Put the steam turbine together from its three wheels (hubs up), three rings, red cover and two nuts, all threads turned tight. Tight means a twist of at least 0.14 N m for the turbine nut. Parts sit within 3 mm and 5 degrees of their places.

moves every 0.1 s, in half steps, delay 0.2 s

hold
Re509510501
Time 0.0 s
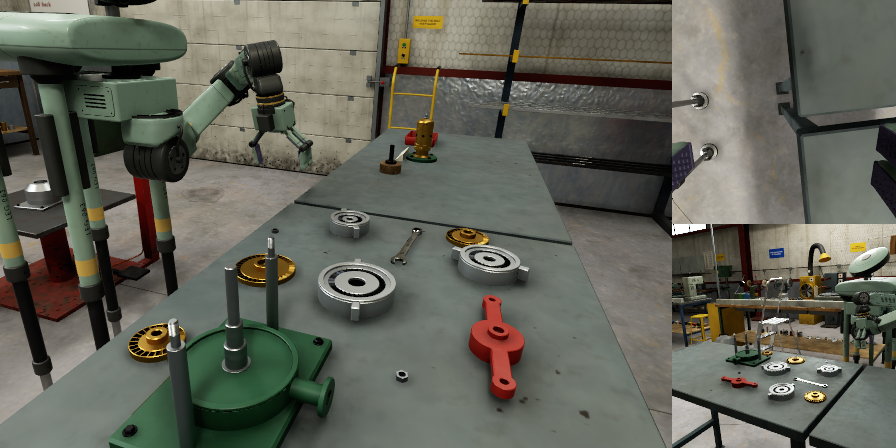C522 R469567504515598514591492459120e424526576

Re522524503
hold
Re511512501
hold
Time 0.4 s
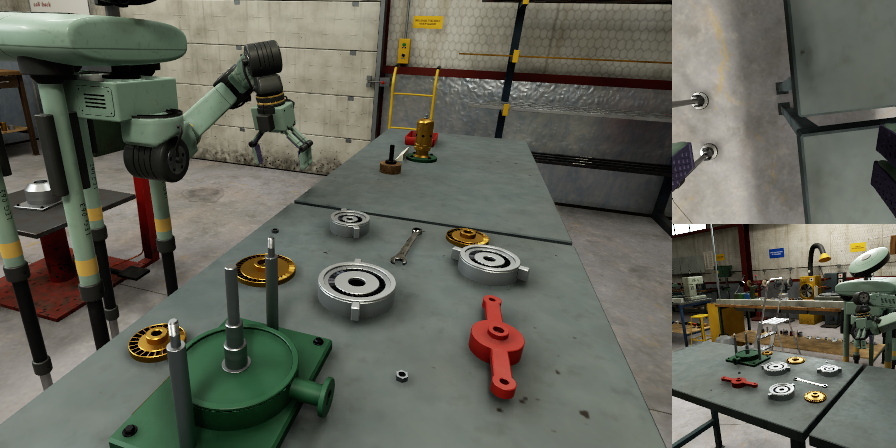C522 R469567504515598513591492459120e427529577

hold
hold
B500499500
B498495500
B495490500
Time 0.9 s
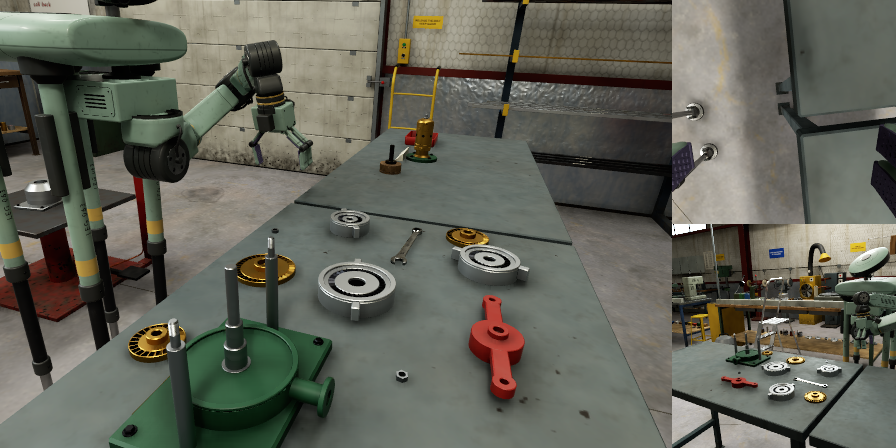C522 R469567504515598514591492459120e427530577

B491483500
B488477500
B485472500
B483467500
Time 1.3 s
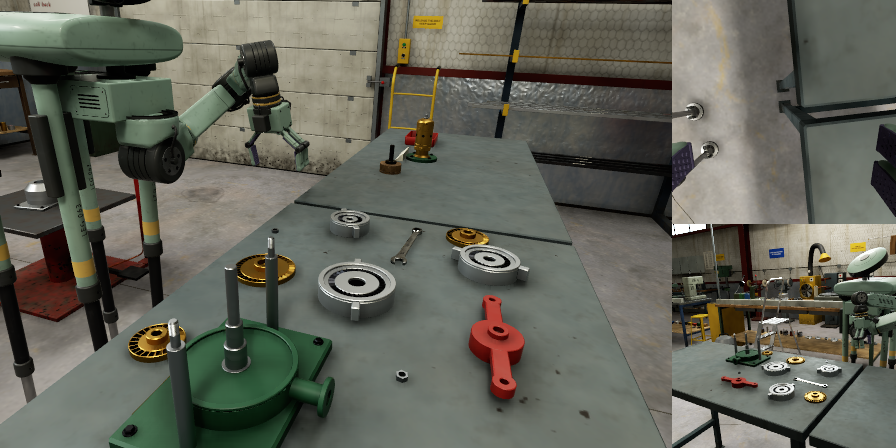C522 R465567500514598513591492459120e422530571

B482464501
B481461501
B479459500
B479458500
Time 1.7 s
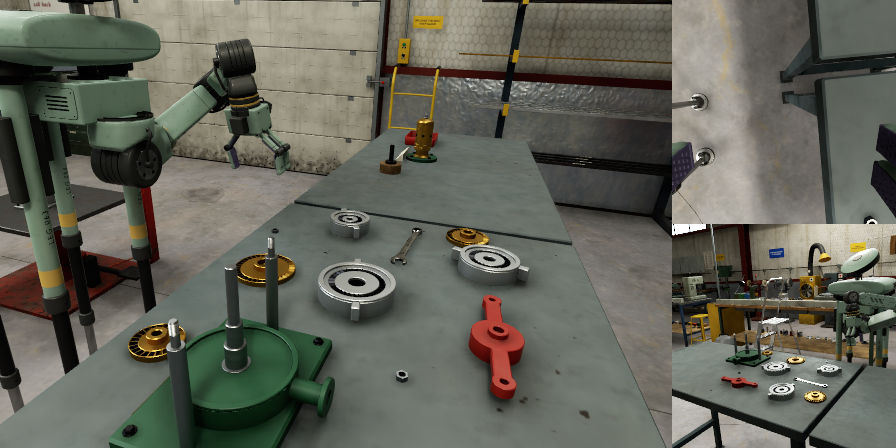C522 R454567489515598514591492460120e410530559

B479458500
B480460501
B480460501
B481463500
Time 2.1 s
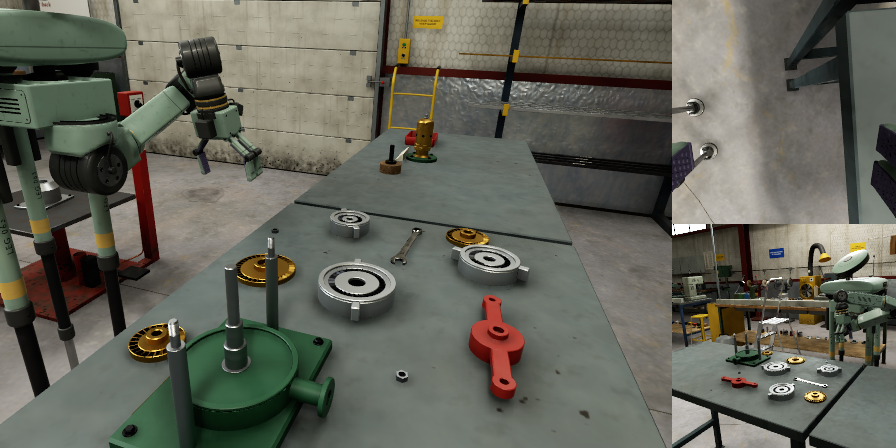C522 R441567474515598514591492460120e397530545

B483467500
B486472500
B489478500
B492484500
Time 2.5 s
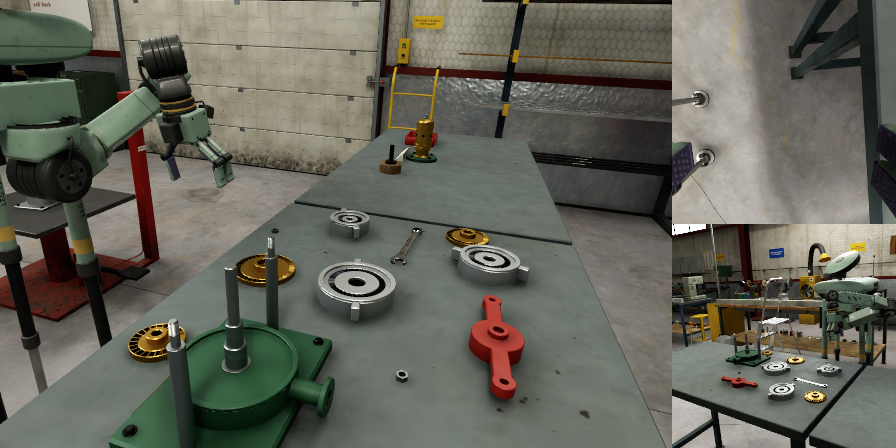C522 R429567462515598514591492460120e386530533

B495490500
hold
hold
hold
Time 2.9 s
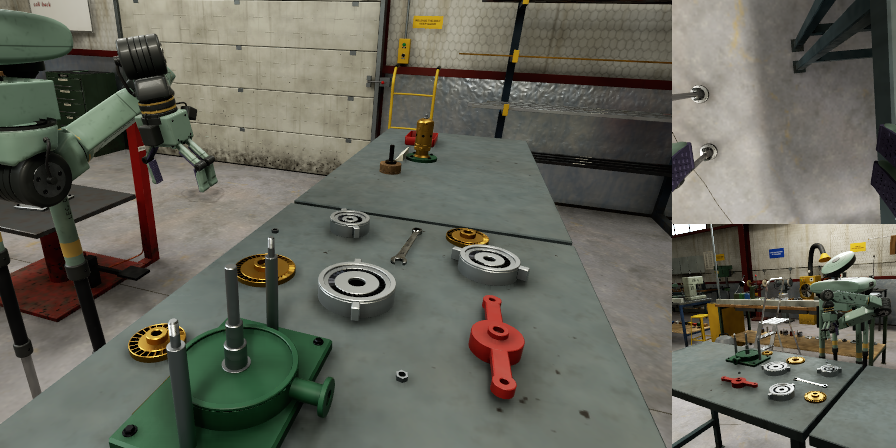C522 R424567456515598514591492460120e382530529

hold
hold
hold
R522494478500504500460
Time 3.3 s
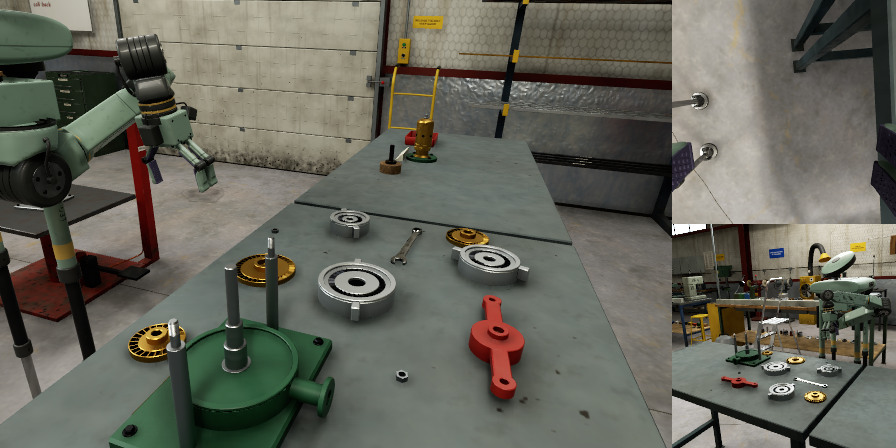C522 R424567457515598514591492460120e382530529

R546488455502512499460
R564488439504524501460e574476450
R569492435504534501460e575482446
R571492433504538501460e576488442
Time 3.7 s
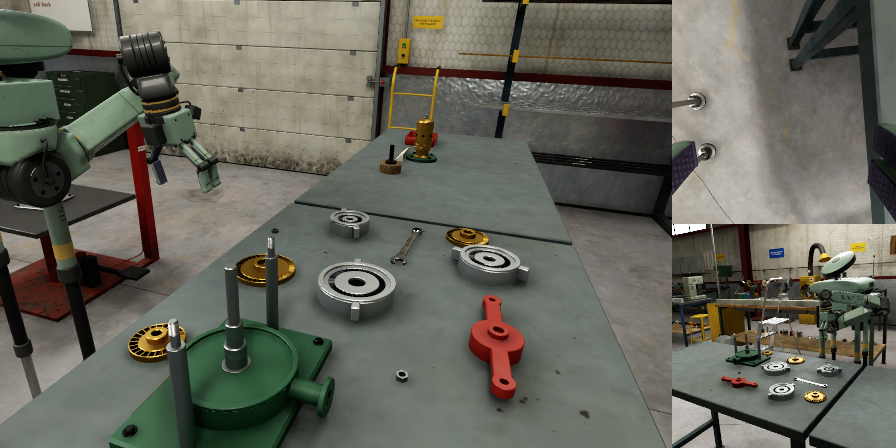C522 R431565451515598514589493454110e392527523

R574494432504540501460e573494440
R574496432506540498463
R574498430506540498500
R572498430505538496500e559504436
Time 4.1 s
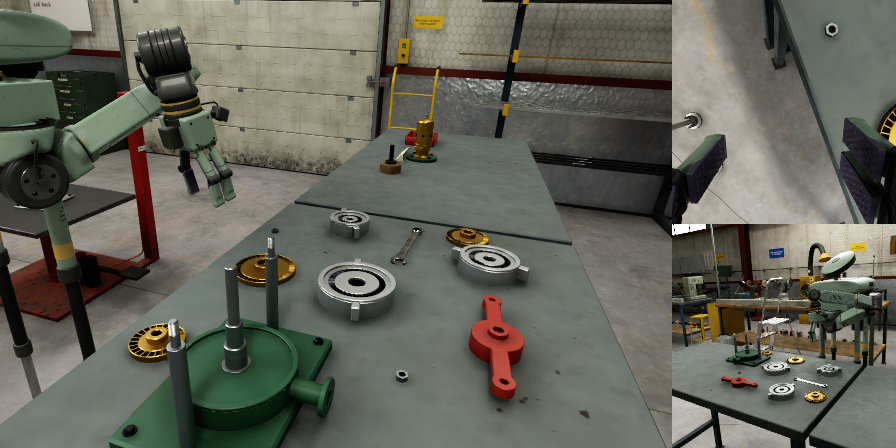C522 R444564438517598513575496434079e404525513

R573502432503538497500e552504439
R573506432503538497500e547508438
R571512435503536497500e545512439
R557522448503524497500e533514453
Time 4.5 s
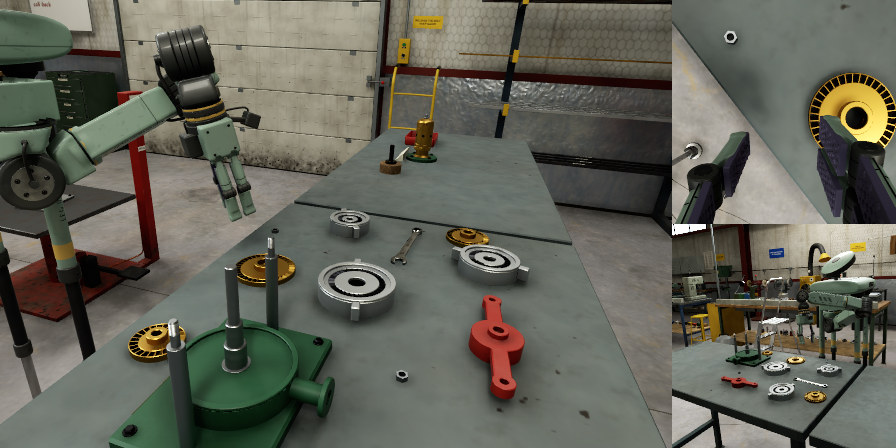C522 R461564422521597511551499414051e420526495

R537528465501512497500
R520520483
hold
hold
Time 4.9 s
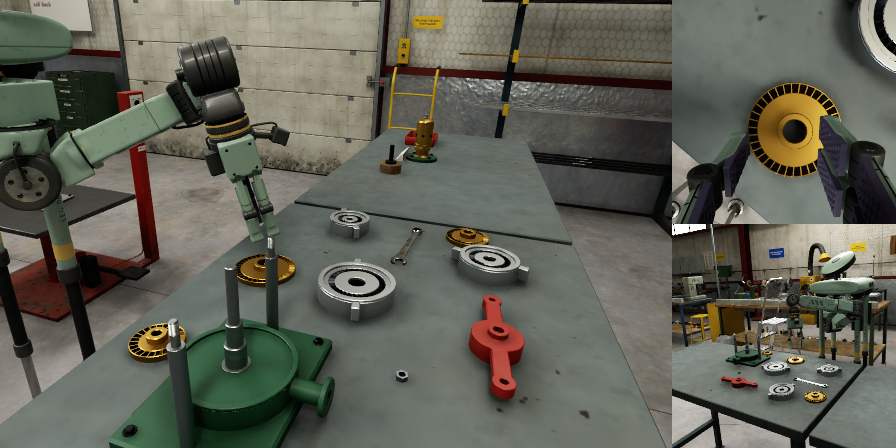C522 R472568412523597510538501407051e425528488

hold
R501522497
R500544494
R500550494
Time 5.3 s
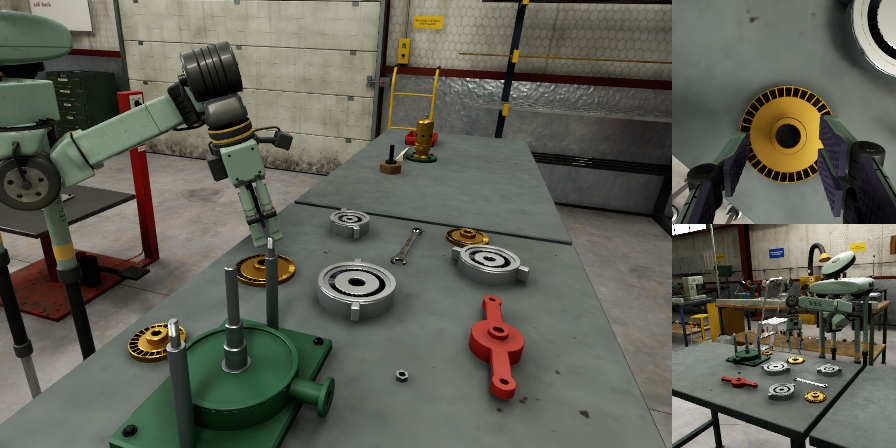C522 R472569412524597510538500407051e426529488

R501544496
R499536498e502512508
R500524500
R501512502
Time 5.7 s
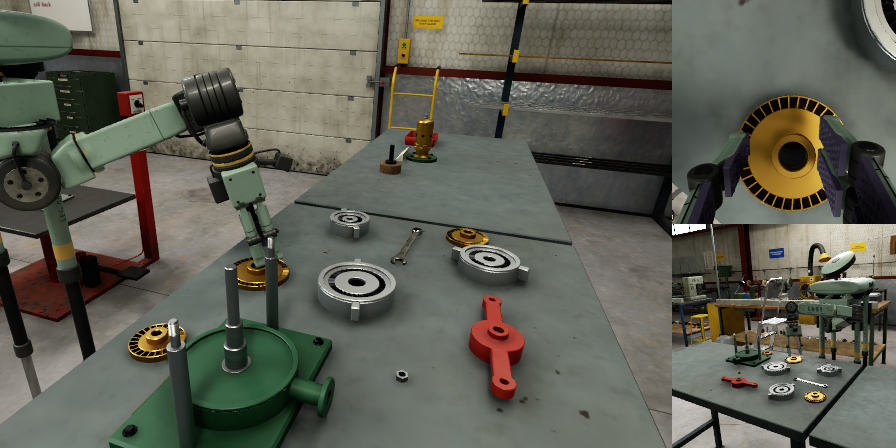C522 R472579410524597510538500407051e427534489

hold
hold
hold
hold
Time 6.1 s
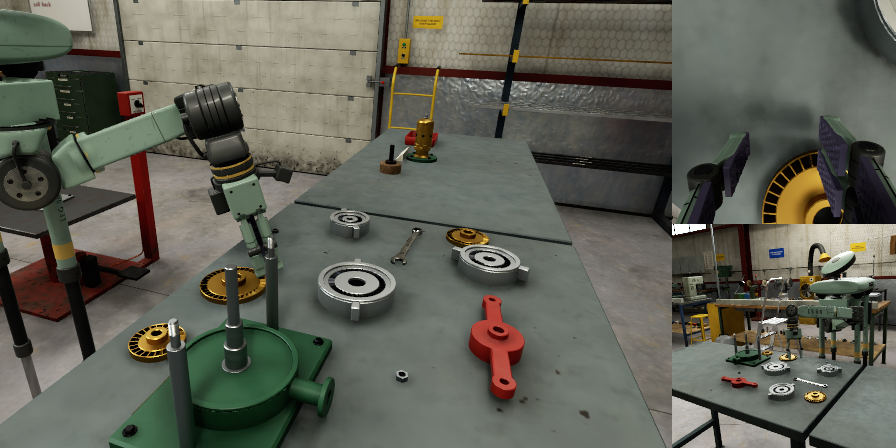C522 R472581411524597510538500407051e428534489

R500478500
R500454500
R498446501
R499452498e492476494
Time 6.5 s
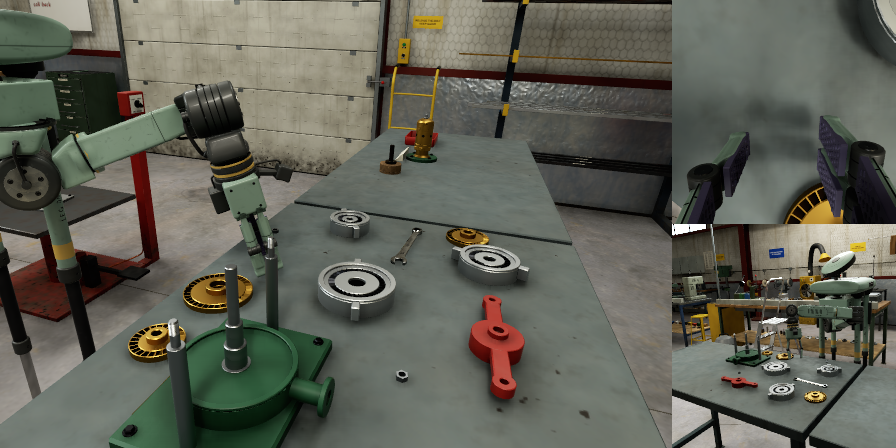C522 R472578411524597510538500407051e427532488

R500472500
hold
R500500500
hold
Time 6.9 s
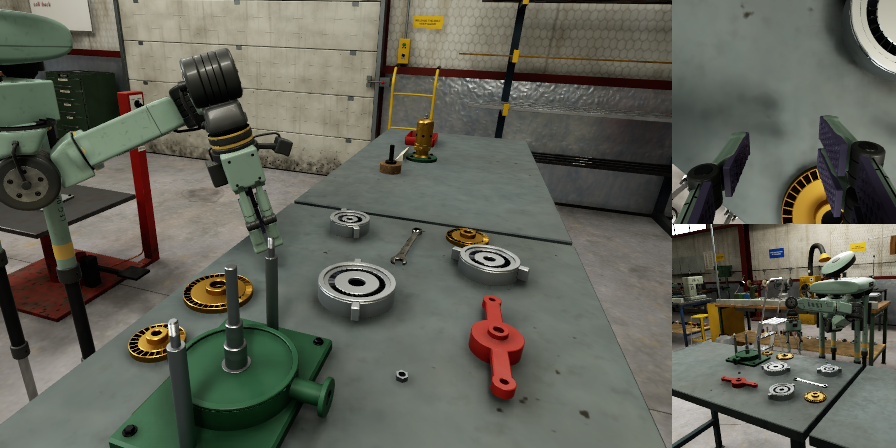C522 R472570411524597510538500407051e426529487

hold
B500495500
B499485500
B499475500
B498470500
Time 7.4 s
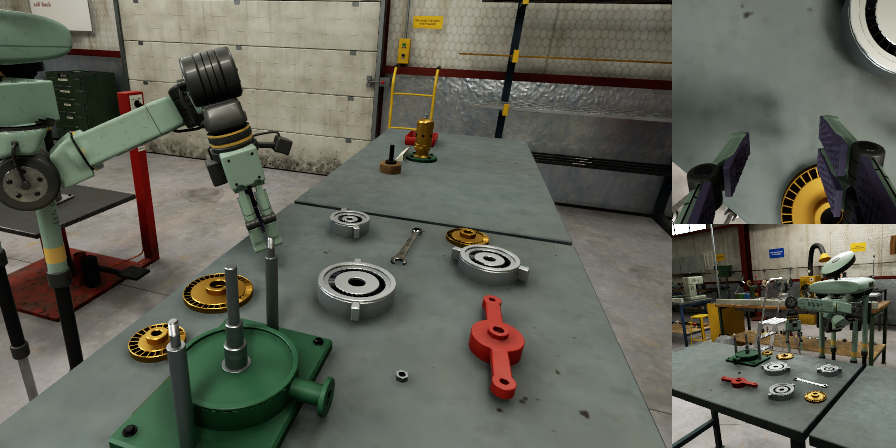C522 R471570409524597510538500407051e425529485

B498470500
B499476500
B499485500
hold
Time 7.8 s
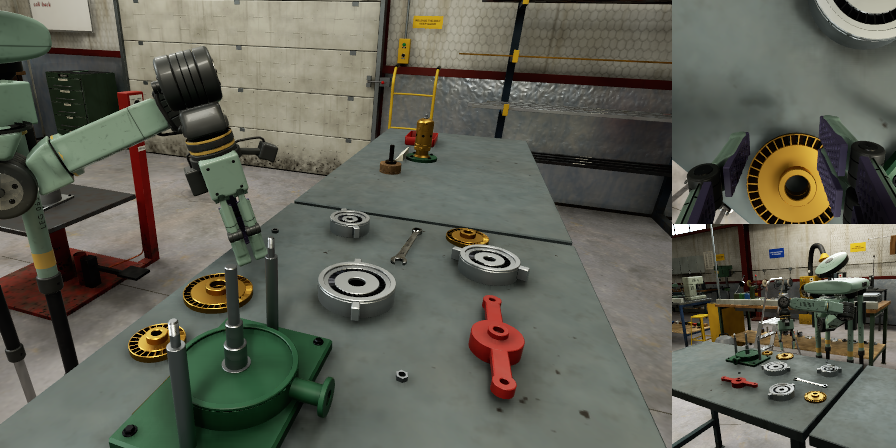C522 R467570397524597510538500407051e421529474

hold
hold
hold
hold
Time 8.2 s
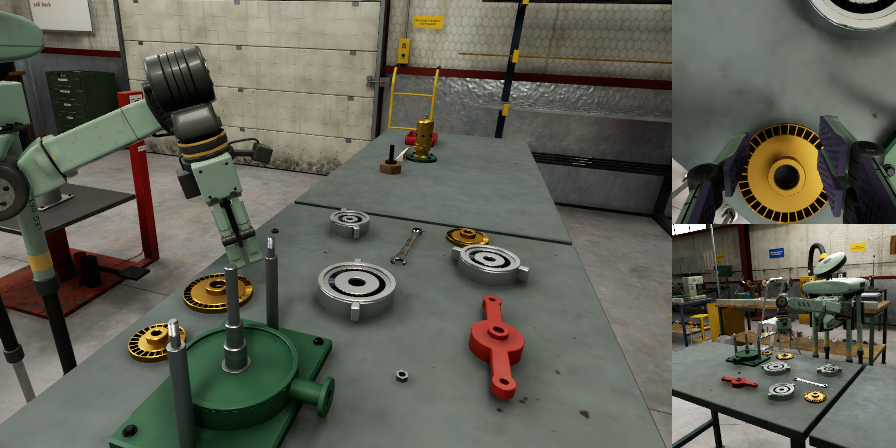C522 R467570396524597510538500407051e421529473

hold
R478494490
R458488480
R455496479
R465510484
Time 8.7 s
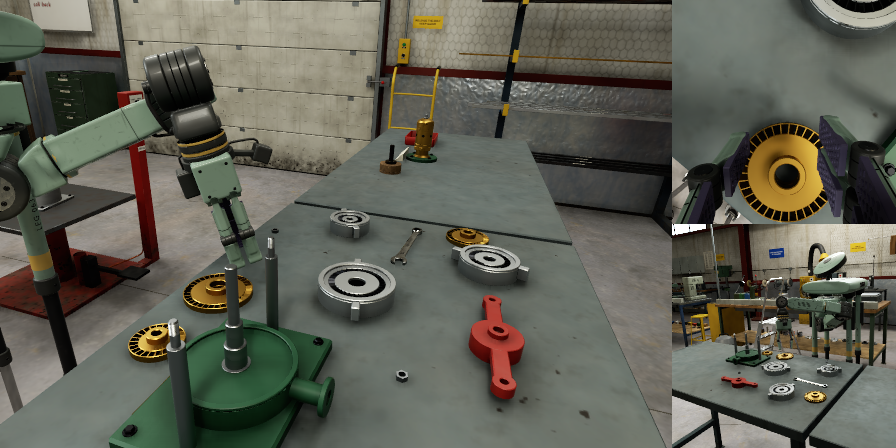C522 R464569394524597510538500407051e421528472

R480512492
hold
hold
hold
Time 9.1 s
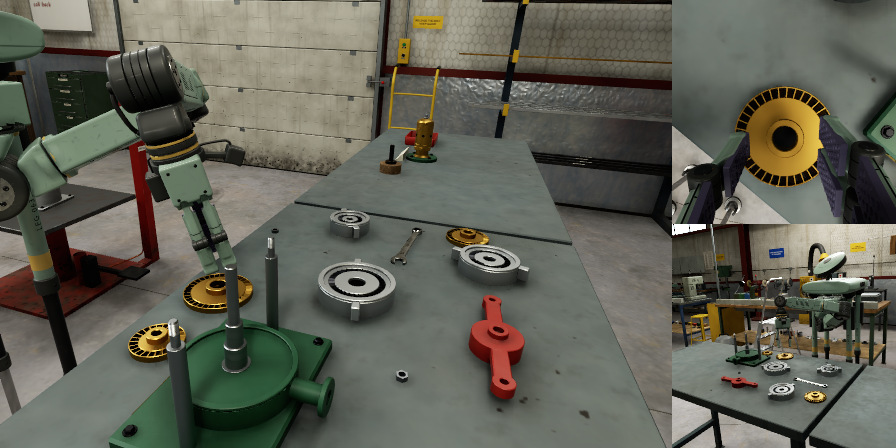C522 R457570392524597510538500407051e421528471

R500518500
R499536498e504512505
R499542498e504512505
R499536498e504514505
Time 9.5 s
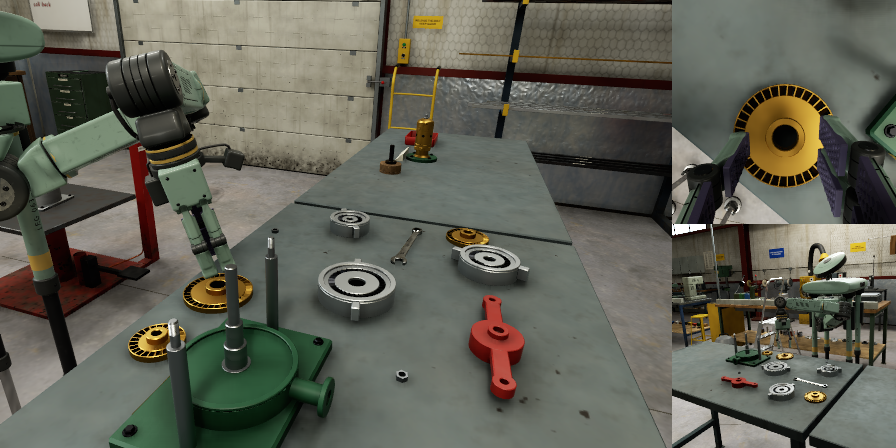C522 R457574391524597510538500407051e421530472

R500530500e504514505
R502522499e502510506
R500512500
hold
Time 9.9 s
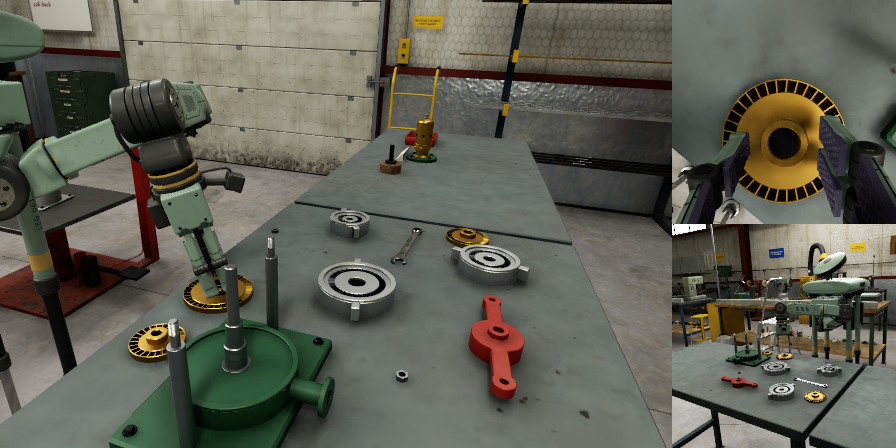C522 R457580391524597510538500407051e422532473

hold
R500500500498500501460
R500500500498500501460
R500500500500500500460
